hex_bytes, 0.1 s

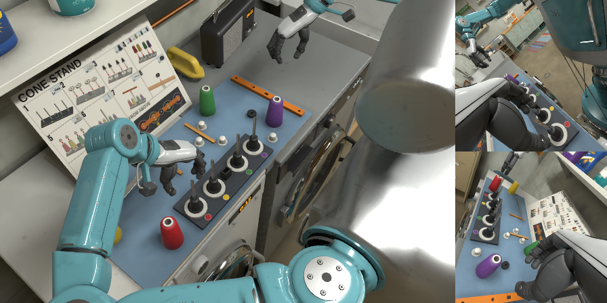R 161 646 819, 0 100 0, -96 0 -29, 35, tips 15 22 124, 21 71 125, 4 72 125. L -93 671 435, 4 100 -6, -74 -1 -68, 52, tips 15 -13 125, 22 -80 126, 4 -80 125. Base. Camera 859, 0 79 61, 100 0 0

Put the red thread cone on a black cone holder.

800800800800800800A378008008008008008008008008008198D18718167C179174F800800800800800800800800800800800800
